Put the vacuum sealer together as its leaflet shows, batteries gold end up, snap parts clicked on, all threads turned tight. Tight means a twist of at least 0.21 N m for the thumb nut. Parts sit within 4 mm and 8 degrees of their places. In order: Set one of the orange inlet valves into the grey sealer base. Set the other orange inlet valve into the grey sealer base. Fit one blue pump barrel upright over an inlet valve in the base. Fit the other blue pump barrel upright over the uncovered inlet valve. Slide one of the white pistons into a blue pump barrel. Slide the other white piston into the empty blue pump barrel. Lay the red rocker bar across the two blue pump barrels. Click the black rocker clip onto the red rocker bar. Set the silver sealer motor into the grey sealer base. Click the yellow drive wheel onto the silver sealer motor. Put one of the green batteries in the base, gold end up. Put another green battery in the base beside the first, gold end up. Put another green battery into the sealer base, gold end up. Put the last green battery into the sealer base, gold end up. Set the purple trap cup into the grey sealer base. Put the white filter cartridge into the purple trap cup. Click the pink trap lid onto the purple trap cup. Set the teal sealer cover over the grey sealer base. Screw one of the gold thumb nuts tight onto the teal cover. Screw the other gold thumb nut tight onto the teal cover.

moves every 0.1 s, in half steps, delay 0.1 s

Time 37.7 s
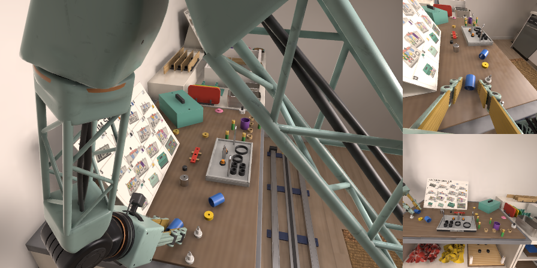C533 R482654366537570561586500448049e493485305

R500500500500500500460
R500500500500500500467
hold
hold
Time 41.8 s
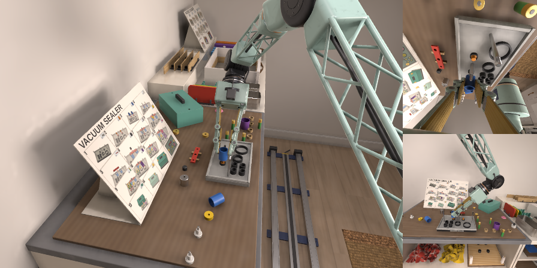C533 R524641444485572432598500479031e563513409

hold
R500504500
R500506500498498499500
R500508500
R500508500
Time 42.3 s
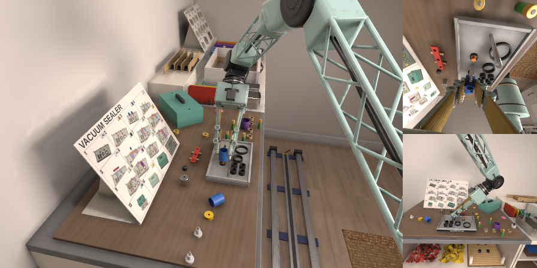C533 R524642444486571431598500480031e562515410

R500508500
R500510500
R500514500
R500514500
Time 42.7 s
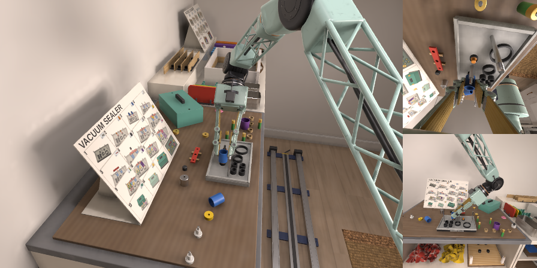C533 R524644444486571431598499480031e562515410

R500514500
R502512501
R500510500
hold
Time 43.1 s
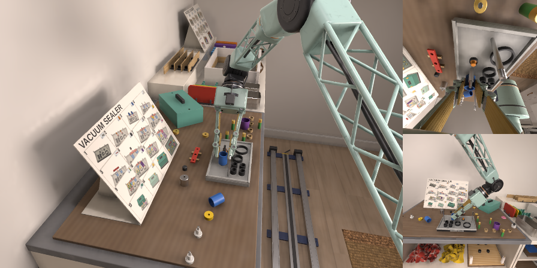C533 R524646444486571431598500480031e562517411

hold
R501512498502500501500
R499520496
R499526496
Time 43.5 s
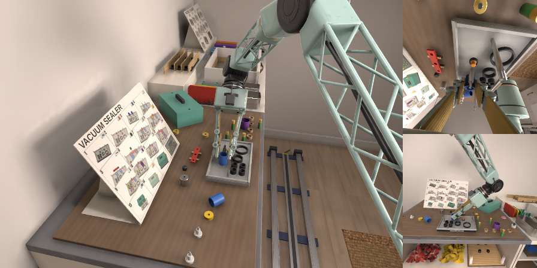C533 R524647444486571431598500480031e562517412

R500528494
R500526494
R500522494
hold
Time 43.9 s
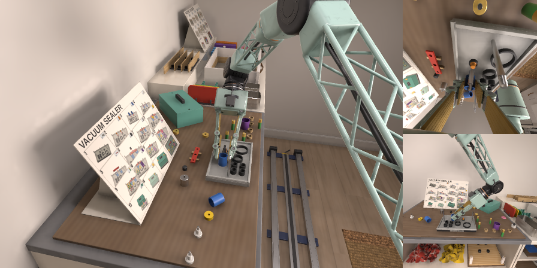C533 R524648444485570430598500480031e562518412

hold
R499512498
R500504500
R500500500
R500498500
R500496500
hold
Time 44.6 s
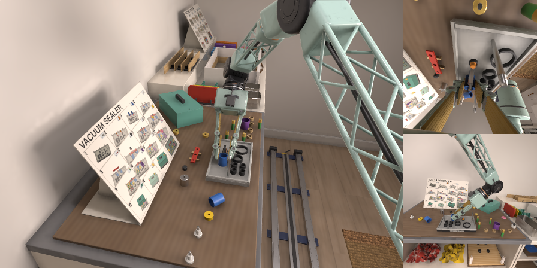C533 R524648444485571431598500480031e562517412

hold
R500498500
R500500500500500500510
hold
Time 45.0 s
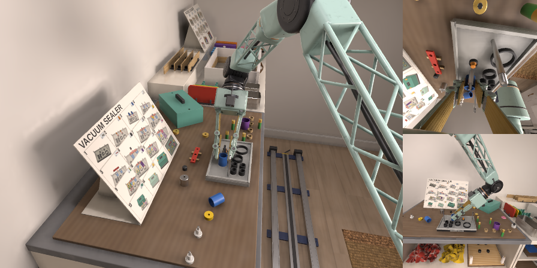C533 R524648444486571431598500480032e562517411

hold
hold
R500502500
hold
hold
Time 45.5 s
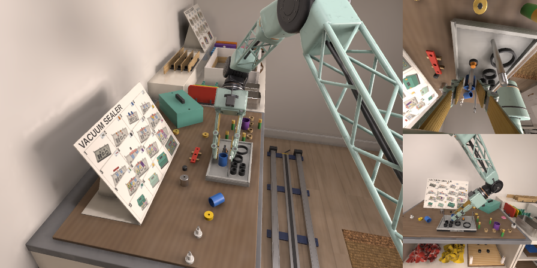C533 R524648444486571431598500480042e562517412

hold
R500488500
R500470500
R500440500
R500418500500502500496
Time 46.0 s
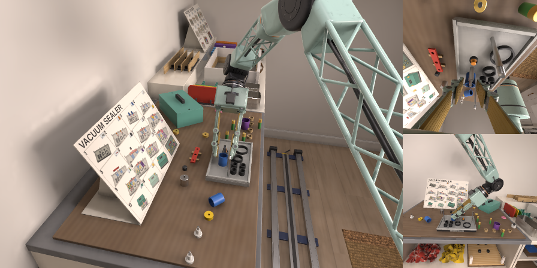C533 R524642444486571431598500480042e563514409

R498404493501508498500
R497408480502516499500
R493428448504526499500
R489454417505534497500
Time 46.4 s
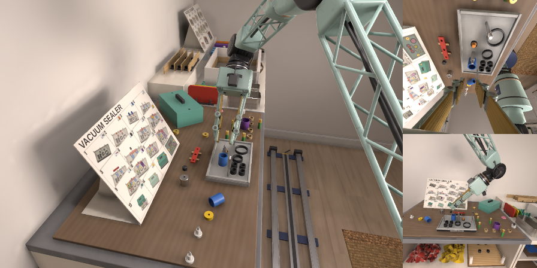C533 R523624440479573435595500469038e567498398

R485478395502542499500
R484492387502546501500
R487502381499550502500
R485510383499550502500
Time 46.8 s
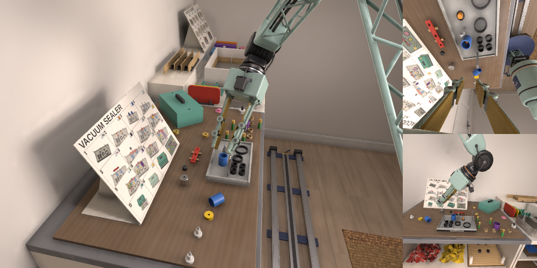C533 R520622416460574447580500440038e575478378

R490532407497542503500
R492556435495534503500
R495580467493528504500
R498584487495522503500
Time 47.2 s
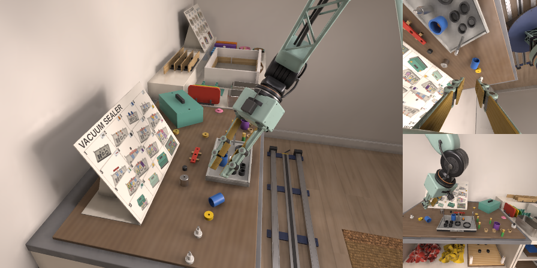C533 R518630402446572457563501422038e579472370

R502572501498514501500
R500546500498506499500
R502524501
R500514500
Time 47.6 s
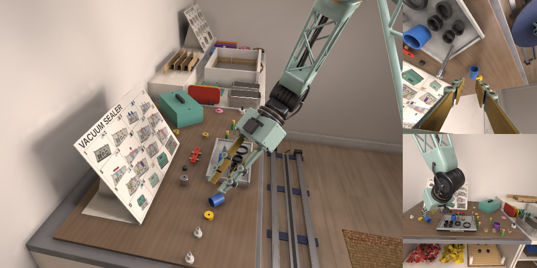C533 R518643401441570460556500417038e579479381

R500508500
hold
R500502500
hold
hold
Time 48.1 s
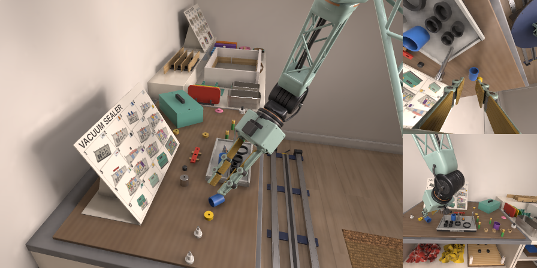C533 R518644401442571460556500417038e579480381

hold
R506506493
R510514488
R509530490
R504544495
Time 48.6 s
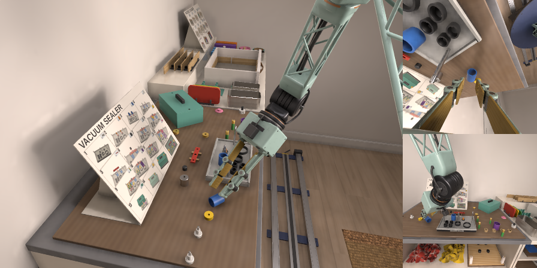C533 R520647400441571461556500417038e579481383

R502542501
R502530501
R500516500
R500508500
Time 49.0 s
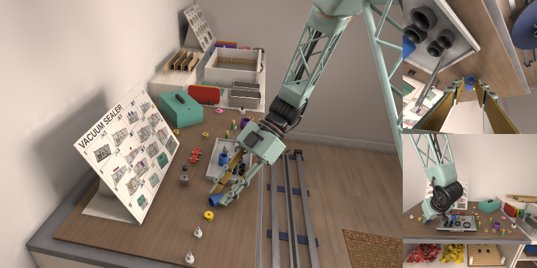C533 R520654400441570460556500417038e578485388

R500504500
hold
R498500499500500500462
hold
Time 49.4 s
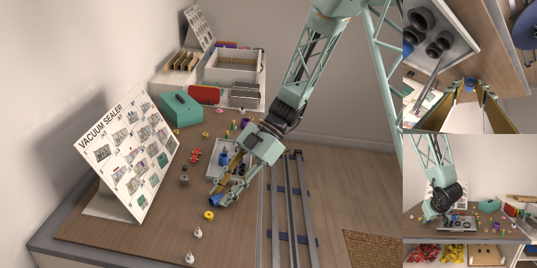C533 R520655400442571460556500417038e578486388

hold
hold
hold
hold
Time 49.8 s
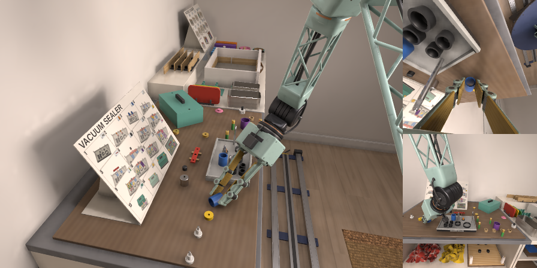C533 R520654400442571460556500417031e578486388

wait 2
R500486500
R500468500
R502436501502500499500
R500412500505498497500
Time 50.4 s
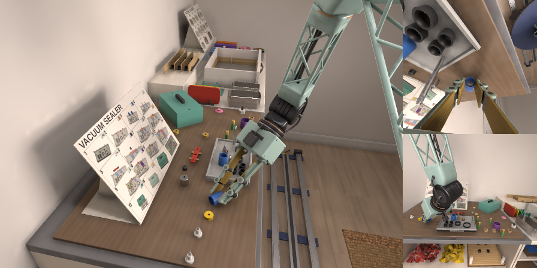C533 R520650400441571461556500417031e579481383

R502406501513496491500
R500414506520494487500
R500420508526494483500
R503428530534492477500
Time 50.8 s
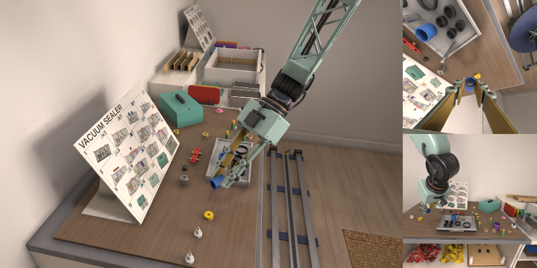C533 R520631400448579468558505419031e580465360

R506436558544490471500
R507458581548488466500
R509482588548488464500
R509498590546490464500
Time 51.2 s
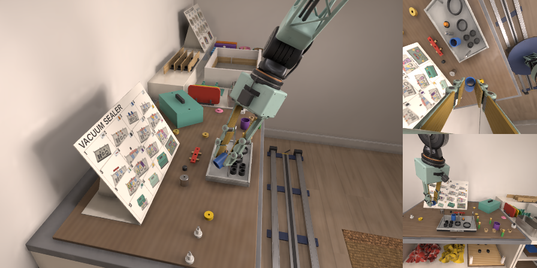C533 R521620413467594490566516427031e576457342

R506500577541492468500
R504500562535492473500
R505502554533492474500
R507502554530494476500
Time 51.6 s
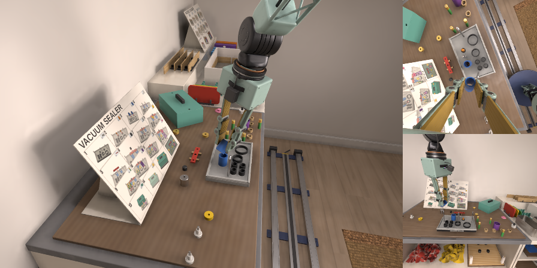C533 R523620428487598513575518436031e571456338

R505502554528494475500
R507504554526494474500
R505504552527492473500
R507504554527494473500
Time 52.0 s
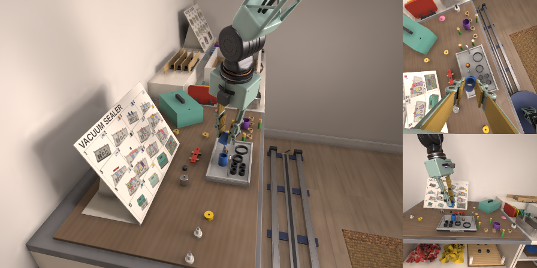C533 R524619437500596528580517442031e566457339

R505504554526494474500
R505514554526494474500
R506528550525494472500
R504538549525494472500
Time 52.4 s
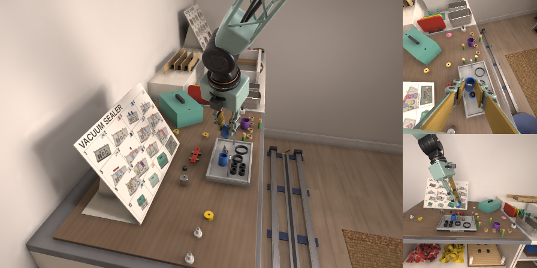C533 R525621450516587546586511449031e555463344

R506554537525494472500
R504576522525494472500
R500580508522494475500
R498562501513496485500
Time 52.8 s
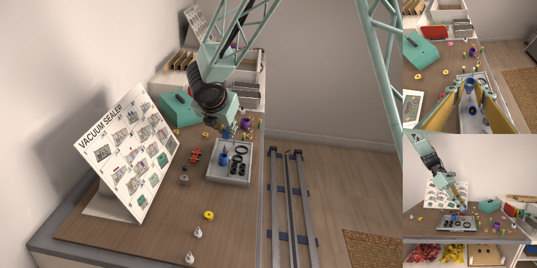C533 R526633456529575560589502454031e540474355

R501538496504500493500
R503524497
R502514499
R502508501
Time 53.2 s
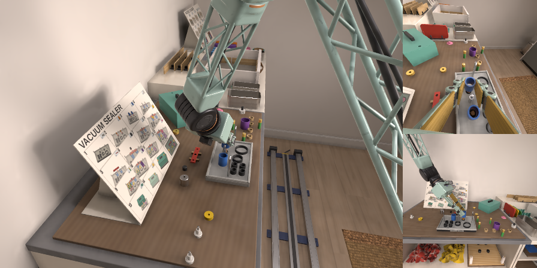C533 R526641456533570563589499455031e535478358

hold
R500504500
hold
hold
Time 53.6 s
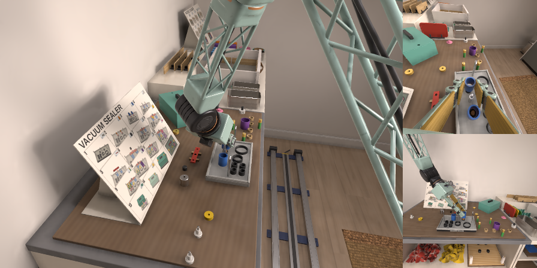C533 R526641456532571563589500455031e535479359

hold
R500502500
R500506500
R500508500
R500508500
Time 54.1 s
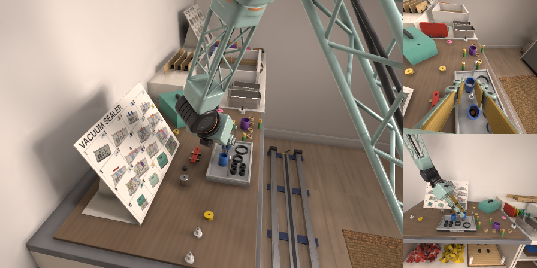C533 R526642456532571563589499455031e534479359

R500508500
R500512500
R500514500
R500514500
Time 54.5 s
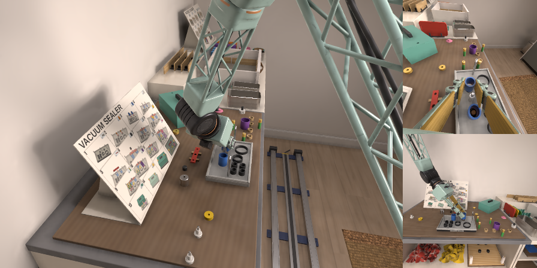C533 R526644456533571563589499454031e533481361

R500512500
R500512500
hold
hold
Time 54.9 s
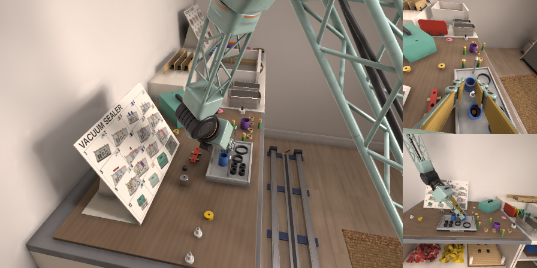C533 R526646456533570563589500455031e532482362

hold
R502514501
R501520502
R503524505
